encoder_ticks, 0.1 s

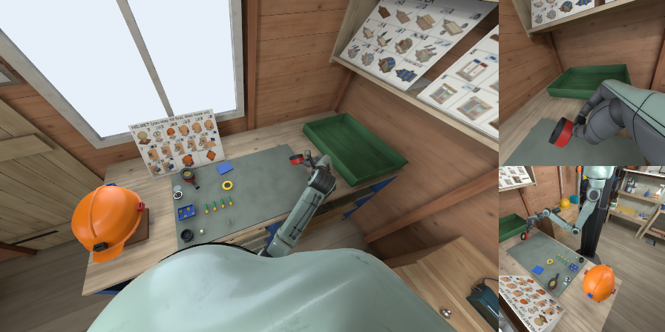R joints 75 14 113 13 -72 47, 342 -577 166, 70 -16 -69, -22 -98 0, 3, tips 20 39 149, 21 69 151, 8 53 81, -13 50 73. Torso joints 586. Base. Head -36 52. Camera 91 -45 780, 50 -36 -78, -59 -81 0
2896,2211,3332,2201,1225,2583,3,20,39,149,21,69,151,8,53,81,-13,50,73,586,0,0,2048,1640,2636

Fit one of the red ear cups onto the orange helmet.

2897,2224,3344,2201,1200,2588,0,22,45,148,22,63,149,8,53,81,-13,50,72,586,0,0,2048,1642,2636
